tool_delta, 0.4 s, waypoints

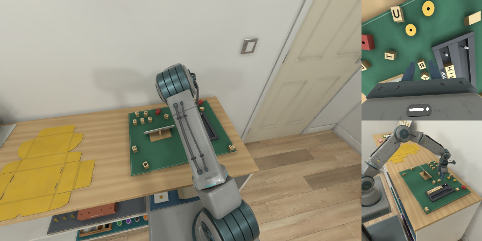R 4 649 674, 0 100 -1, 100 0 -1, 36. Base. Camera 719, 0 72 69, 100 0 0

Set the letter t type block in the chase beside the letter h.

R529416508500501532500 B500500500
